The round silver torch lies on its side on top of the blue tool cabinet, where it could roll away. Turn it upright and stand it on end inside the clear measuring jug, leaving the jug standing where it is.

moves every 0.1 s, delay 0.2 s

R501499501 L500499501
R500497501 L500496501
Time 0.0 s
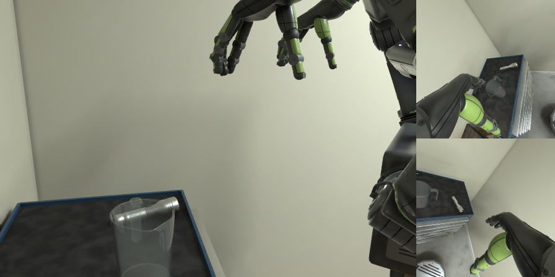C516 R554517468499600501415499553096t515488623i521606624m504606625r487607622l472604602e617500511 L521514397500600500585500447096t515512623i521394624m504394625r487393622l472396602e568518337

R500490502e499491499 L501490501e500491500
R500482502e500482500 L501482502e500483500
R501475502e500477499 L501475502e500477501
R501474502e499478497 L500473502e500476502
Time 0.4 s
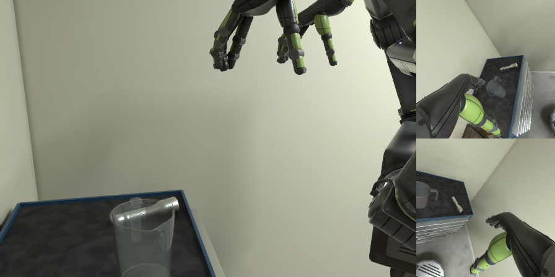C516 R554512468499600501415499553096t515488623i521606624m504606625r487607622l472604602e617496511 L521509397500600500585500447096t515512623i521394624m504394625r487393622l472396602e568514338

R500476501e499479498 L500476502e500478501
R500479501e499479499 L500479501e500480499
R500480501e500479500 L501480501e499481498
R501484501e500480502 L501483501e499483497
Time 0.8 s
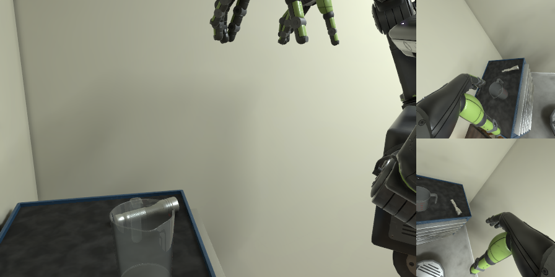C516 R554501469499600501415499553096t515488623i521606624m504606625r487607622l472604602e617487511 L521498397500600500585500447096t515512623i521394624m504394625r487393622l472396602e568504339

R501492501e500486503 L501491501e499490496
hold
hold
hold
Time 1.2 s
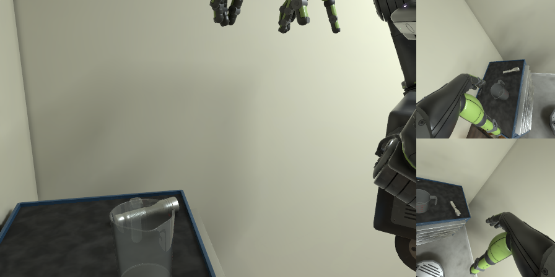C516 R554498469499600501415499553096t515488623i521606624m504606625r487607622l472604602e617481512 L520495397500600500585500447096t515512623i521394624m504394625r487393622l472396602e568499337

hold
hold
hold
Li501500500m501500500r500516501l500505502
Li502500500r500543492l502529507
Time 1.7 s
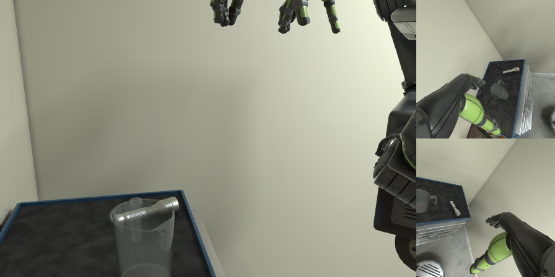C516 R554498468499600501415499553096t515488623i521606624m504606625r487607622l472604602e617481512 L521495397500600500585500447096t515512623i521394624m504394625r487393622l472396602e568499337

Li502500500m502500500r502561465l506557491
Lr503546448l507557463
Ll504530455
Lr501503482l500506469
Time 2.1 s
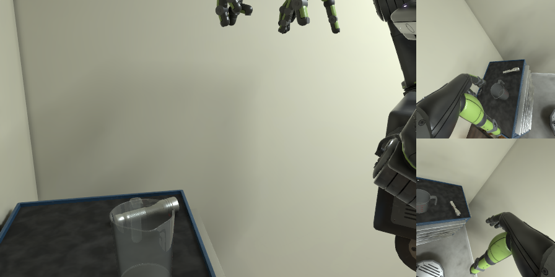C516 R554498469499600501415499553096t515488623i521606624m504606625r487607622l472604602e617481512 L521495397500600500585500447096t515512623i523395624m506394625r489458587l478455592e568499337

Ll500500491
Lr500499496l501500496
L500499501
L499500499501500500500r500500498
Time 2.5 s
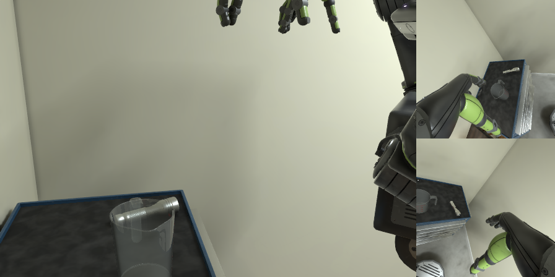C516 R554498468499600501415499553096t515488623i521606624m504606625r487607622l472604602e617481512 L521495397500600500585500447096t515512623i523394624m506394625r490460569l479462562e568499337

L496501495503499499500r500500499
L494502492504499499500e500507494
L491503489505499499500e501509492
L489504486507498498500e499512490
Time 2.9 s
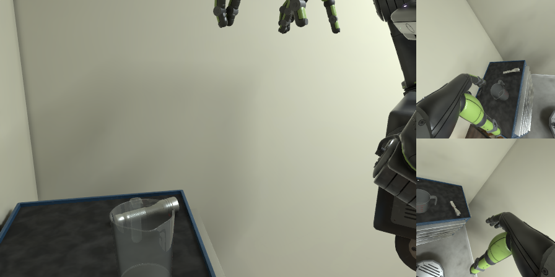C516 R554498469499600501415499553096t515488623i521606624m504606625r487607622l472604602e617481511 L519496395501600504585501448096t515512623i523394624m506394625r490460566l479461560e567501336

L486506483509498498500e497516488
L484509482509498498500e496519486
L482512481510498497500e495521486
R501499501 L479515480512499496500e494524486
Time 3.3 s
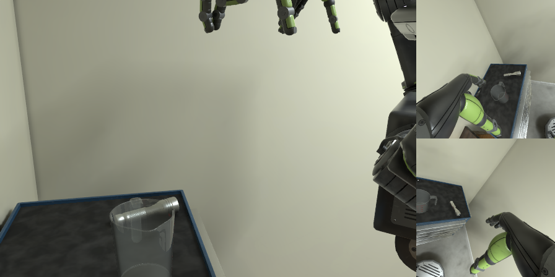C516 R554498468499600501415499553096t515488623i521606624m504606625r487607622l472604602e617481511 L513499388503599516587505451096t515512623i523394624m506394625r490460566l479461560e567508331

L476519481513499496500e492527486
L474522483513499496500e490529487
L473525485513500496500e487530489
L472529489513501495500e485532491
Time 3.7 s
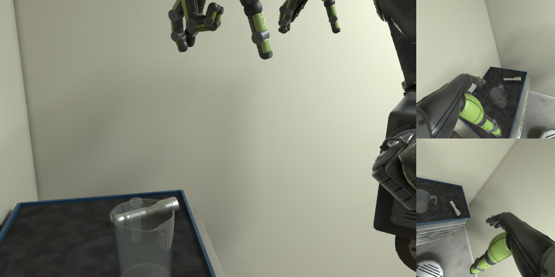C516 R554498468499600501415499553096t515488623i521606624m504606625r487607622l472604602e617481511 L501508379509592537588510454096t515512623i523394624m506394625r490460566l479461560e563519325

L470532495513501495500e483534493
L469534502513502495500e480534496
L469536509512503495500e477532500
L469538516511504495500e474530504
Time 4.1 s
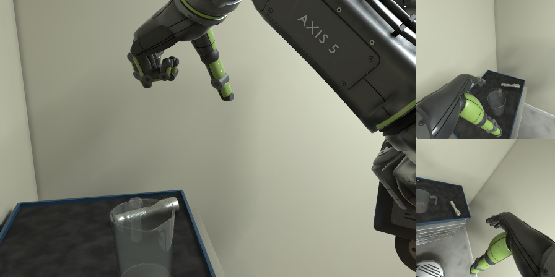C516 R554498468499600501415499553096t515488623i521606624m504606625r487607622l472604602e617481512 L488522377517582555588513454096t515512623i523394624m506394625r490460566l479461560e556533322

L470538524510505495500e473529507
L472536532509506495500e470527511
L475534540507507496500e469523515
L478533546505507496500
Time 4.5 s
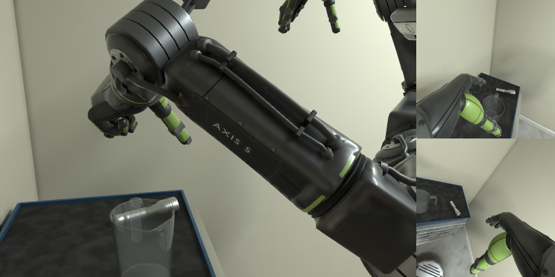C516 R554498468499600501415499553096t515488623i521606624m504606625r487607622l472604602e617481512 L475538388528571565584514448096t515512623i523394624m506394625r490460566l479461560e544546324

L482531551504507497500e469516521
Re499498499 L486528555502508499500e471509523
Re499500498 L490524557501508500500e472503525
Re500501497 L493520561499509501500e471500529
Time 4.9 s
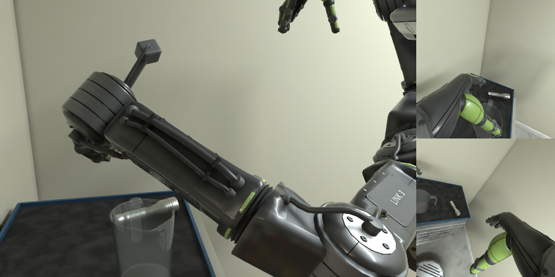C516 R553498469499600501415499553096t515488623i521606624m504606625r487607622l472604602e617481512 L468550407537566565579513441096t515512623i523394624m506394625r490460566l479461560e531553333

Re500500497 L497519560497509502500e473496530
L500517555496507503500e478493529
L503514552495507504500e481490528
L504512548494506506500e483485528
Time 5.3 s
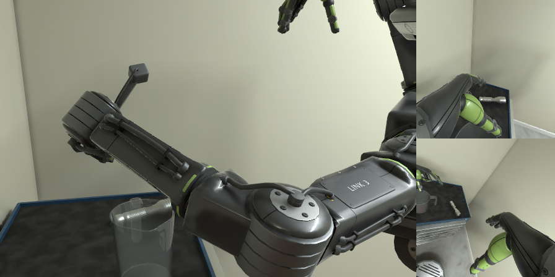C516 R553498469500600501415499553096t515488623i521606624m504606625r487607622l472604602e617481511 L465559435545570556570512429096t515512623i523394624m506394625r490460566l479461560e518551346

L505510543494506507500e486483526
L505509537493505507500e488484525
L504507533493504508500e490482524
L503507529493504508500e493480523
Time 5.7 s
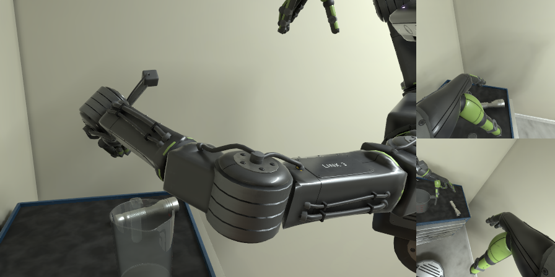C516 R554498469499600501415499553096t515488623i521606624m504606625r487607622l472604602e617481511 L465565452542579545562511422096t515512623i523394624m506394625r490460566l479461560e512544358

L502504524493503508500e495480521
L501503519493502509500e497481518
L501502515494502508500e499481516
L500501512494502507500e500484515
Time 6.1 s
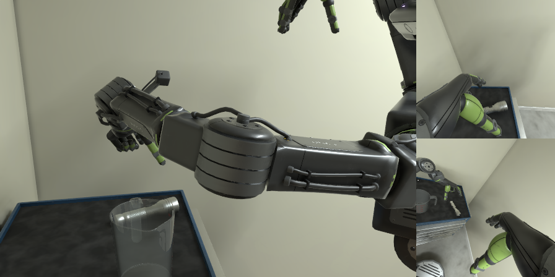C516 R553498469500600501415499553096t515488623i521606624m504606625r487607622l472604602e617481511 L465567461535587535558510419096t515512623i523394624m506394625r490460566l479461560e509536367

L500500509495501507500e500487512
L500499507496501506500e500489510
L500499505497501505500e501490508
L499499504497500504500
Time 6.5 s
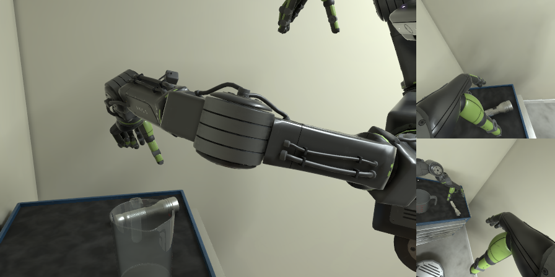C516 R553498469500600501415499553096t515488623i521606624m504606625r487607622l472604602e617481511 L464568465528592528555509417096t515512623i523394624m506394625r490460566l479461560e509530372

hold
hold
hold
hold
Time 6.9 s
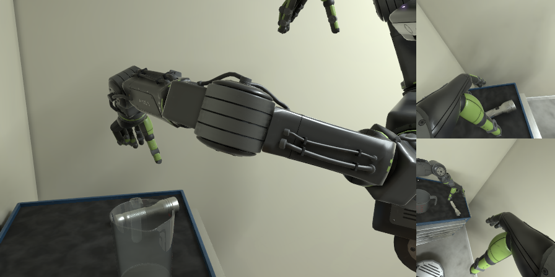C516 R553498469500600501415499553096t515488623i521606624m504606625r487607622l472604602e617481511 L463568465525594525554508417096t515512623i523394624m506394625r490460566l479461560e509528374

hold
L503497501
hold
L503498500
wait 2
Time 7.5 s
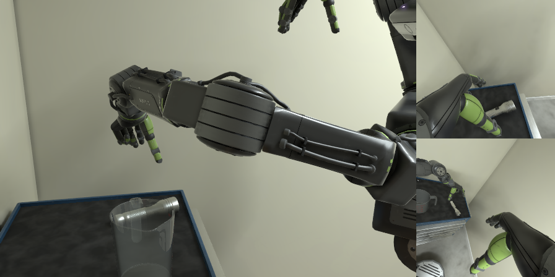C516 R553498469500600501415499553096t515488623i521606624m504606625r487607622l472604602e617481511 L463568466525594525554508417096t515512623i523394624m506394625r490460566l479461560e509527373

L496501501499501500500t500495501i500507501m500506500
L490506502t500488501i500515501m500512500
L483514503498502500500t500487501i500514501m500512500
L477522504497503500500t500487500i501511500m500512500
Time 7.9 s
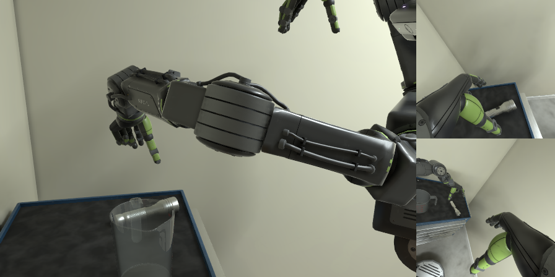C516 R554498468499600501415499553096t515488623i521606624m504606625r487607622l472604602e617481511 L461569466525594524554507416090t515506624i523403626m506400625r490460566l479461560e508529375

L476529504497502500500t500495500i501504500m500506500
L478533503497502500500t500494500i500503500m500505500e492519527
L482535502497502500500t500497500i499500500m500501500e494519526
L487535502497502500500t500489500i499504500m500504500r500500498l500500498
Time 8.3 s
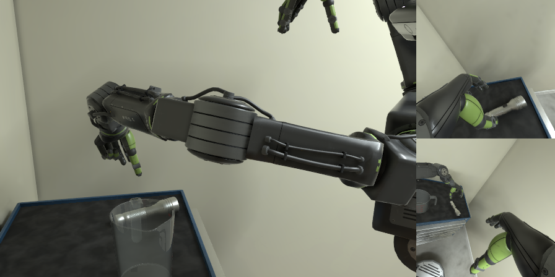C516 R553498469500600501415499553096t515488623i521606624m504606625r487607622l472604602e617481511 L449583467527595518550503413066t515494624i524413626m506412625r490460566l479461560e504536386

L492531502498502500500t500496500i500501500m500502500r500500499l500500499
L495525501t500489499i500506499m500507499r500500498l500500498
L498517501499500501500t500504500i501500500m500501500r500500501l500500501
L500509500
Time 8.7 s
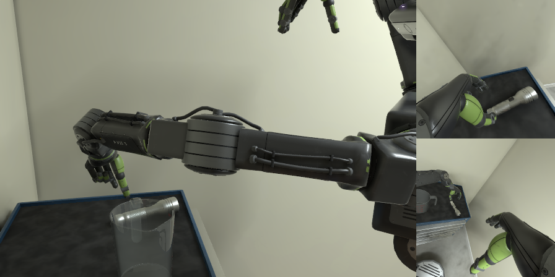C516 R553498469500600501415499553096t515488623i521606624m504606625r487607622l472604602e617481511 L445595467527595516548500412056t515486624i523416625m506415625r490460565l479461559e503544394

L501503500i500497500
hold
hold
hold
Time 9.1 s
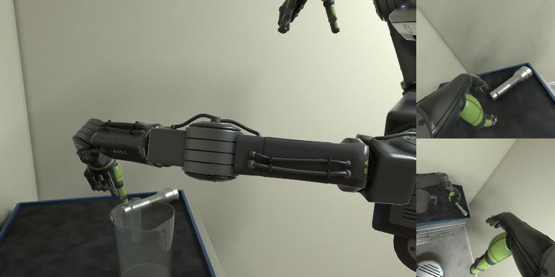C516 R553498469500600501415499553096t515488623i521606624m504606625r487607622l472604602e617481511 L445599467527595515548500412062t515491624i523415625m506415625r490460566l479461560e503546395

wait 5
L503497507500498500500t500495500i500505500m500505500
L504497514500496500500
L505501520500491500500t500495500i500505500m500505500
L505508522500487500500t500496500i500502500m500502500
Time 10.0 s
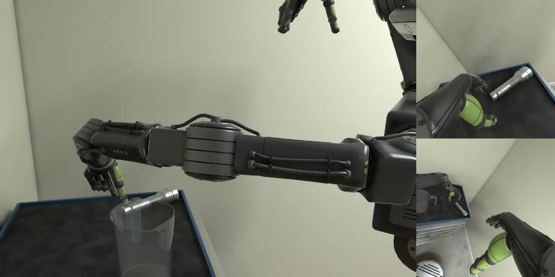C516 R553498468500600501415499553096t515488623i521606624m504606625r487607622l472604602e617481511 L445598469527595515550500413057t515489624i523417625m506418625r490460566l479461560e503546396

L505517518500490500500t500489499i500505500m500505499r500499498l500500498
L504523512500495501500t500498500i500502500m500502500r499500500l501500500
L503524506t500502500i501500500m500499500r500500501
L502520502500499500500i500499500l500500501
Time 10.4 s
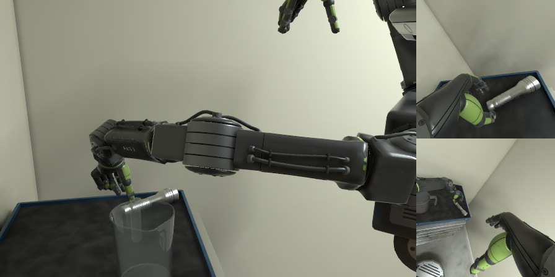C516 R554498469500600501415499553096t515488623i521606624m504606625r487607622l472604602e617481511 L446604477525595519562499421043t515481624i523422625m506423625r490459565l479461559e503547398

L502513500i500499500m500499500
L502506500
L502502500
hold
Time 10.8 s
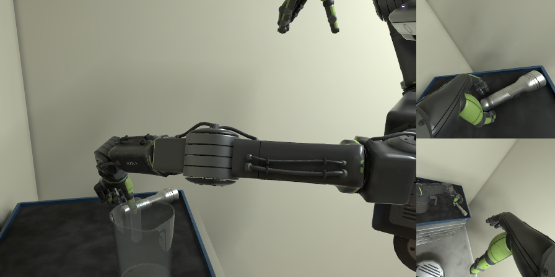C516 R553498469500600501415499553096t515488623i521606624m504606625r487607622l472604602e617481511 L446612478525595519563499422048t515485624i524422625m506421625r490460566l479461560e502551399

hold
hold
Lt500495500i500505500m500505500
hold
Lt500495500i500505500m500505500
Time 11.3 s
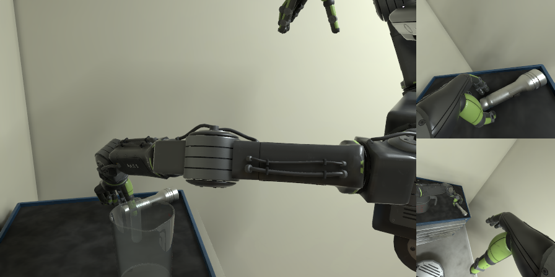C516 R553498469500600501415499553096t515488623i521606624m504606625r487607622l472604602e617481511 L446612478524595519563499422043t515482624i524424625m506424625r490460566l479461560e502551399

Lt500496500i500505500m500505500
Lt500496500i500504500m500505500
Lt500496500i500505500m500505500
Lt500496500i500505500m500505500
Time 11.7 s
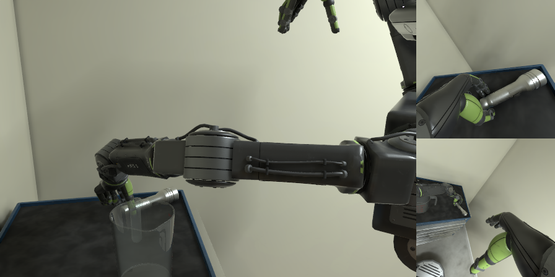C516 R553498469500600501415499553096t515488623i521606624m504606625r487607622l472604602e617481511 L446612478524595519563499422033t515478624i524430625m506430625r490460566l479461560e502551399

Lt500496500i500505500m500505500
Lt499500500i500505500m500502500
Lt500494499i500502500m500502499r500500499
Lt501481495i499507498m500507497r500500497l500499498
Lt503470490i498512496m500512495l501500497
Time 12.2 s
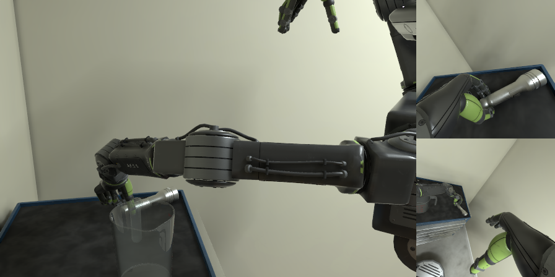C516 R553498469500600501415499553096t515488623i521606624m504606625r487607622l472604602e617481511 L446612478524595519563499422026t515475625i524434626m506434625r490460566l479461560e502551399

L502496501500500501500t503469489i498514495m499514494r500500497l501500497
L502491501500500502500t503469489i498516495m499516494r500500497l501499497
L504484501498500503500r500500497l501500498
L505477502496500505500r500500497l500500498
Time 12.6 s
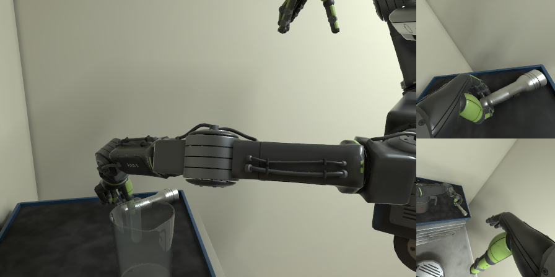C516 R553498469500600501415499553096t515488623i521606624m504606625r487607622l472604602e617481511 L446611478523595519563500422023t515473624i524435625m506435625r490460562l479460556e502550399

L508468506494500508500t504469488r500500497l500500498
L511462508492500511500
L514461510490500513500r500499498l500499498
L515465510489500514500e508469509
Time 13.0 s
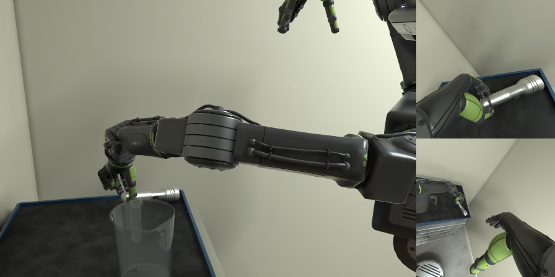C516 R553498469500600501415499553096t515488623i521606624m504606625r487607622l472604602e617481511 L449597480510599508563500422022t515473624i524436625m506435625r491460559l479460553e504538398

L516470511489500514500e508476510
L515474511489500514500r499499499l500499499e508480512
L515479511489500514500e508483515
L515483511489500514500e508487517
